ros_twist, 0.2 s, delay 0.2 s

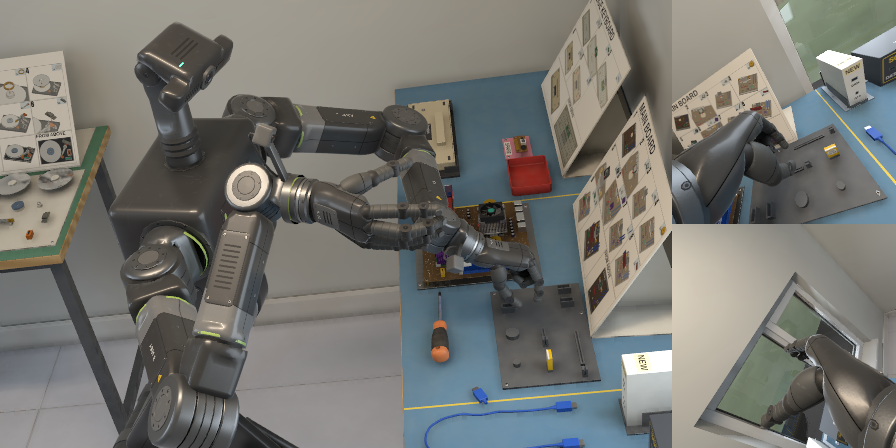R 457 -269 651, 87 49 1, 49 -87 -5, 96, tips 15 -12 123, 21 106 124, 4 106 125, -13 107 122, -28 104 102. L 523 126 120, 27 -8 -96, -93 -28 -24, 10, tips 15 -29 124, 15 -64 126, 7 -43 75, -10 -40 66, -21 -39 60. Base. Camera 751 -1354 1435, -29 76 -59, 96 24 -16

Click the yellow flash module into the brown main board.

right_twist: {linear: {x: 0.002, y: -0.002, z: -0.001}, angular: {x: 0.00, y: 0.00, z: 0.00}}
right_gripper: {position: 0.096}
right_thumb: {thumb_x: 0.000, thumb_y: 0.000, thumb_z: 0.000}
right_index: {index_x: 0.000, index_y: 0.000, index_z: 0.000}
right_middle: {middle_x: 0.000, middle_y: 0.000, middle_z: 0.000}
right_ring: {ring_x: 0.000, ring_y: 0.000, ring_z: 0.000}
right_little: {little_x: 0.000, little_y: 0.000, little_z: 0.000}
left_twist: {linear: {x: 0.061, y: -0.084, z: -0.050}, angular: {x: -0.42, y: 0.25, z: -0.07}}
left_gripper: {position: 0.010}
left_thumb: {thumb_x: 0.000, thumb_y: 0.000, thumb_z: 0.000}
left_index: {index_x: 0.000, index_y: 0.000, index_z: 0.000}
left_middle: {middle_x: 0.000, middle_y: 0.000, middle_z: 0.000}
left_ring: {ring_x: 0.000, ring_y: 0.000, ring_z: 0.000}
left_little: {little_x: 0.000, little_y: 0.000, little_z: 0.000}
cmd_vel: {linear: {x: 0.000, y: 0.000}, angular: {z: 0.00}}
